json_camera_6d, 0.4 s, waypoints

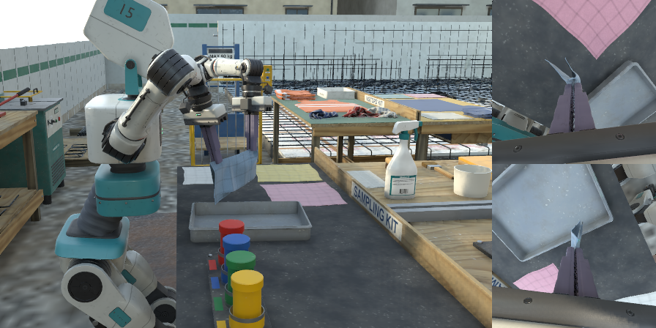R -88 -15 1576, 23 90 37, -81 -3 59, 2. L 19 -55 1739, 0 100 7, 83 4 -56, 3. Base. Camera 558, 0 -97 -24
{"right": {"position": [-0.088, -0.015, 1.576], "rotation": [-0.540, 0.433, -0.721, -0.810, -0.033, 0.586], "gripper": 0.002}, "left": {"position": [0.019, -0.055, 1.739], "rotation": [0.557, -0.055, 0.828, 0.830, 0.040, -0.556], "gripper": 0.003}, "base": [0.000, 0.000, 0.000]}

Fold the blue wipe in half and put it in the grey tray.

{"right": {"position": [-0.090, -0.009, 1.555], "rotation": [-0.654, 0.410, -0.636, -0.693, 0.012, 0.721], "gripper": 0.000}, "left": {"position": [0.042, -0.046, 1.698], "rotation": [0.693, -0.056, 0.719, 0.720, 0.001, -0.694], "gripper": 0.006}, "base": [0.000, 0.000, 0.001]}
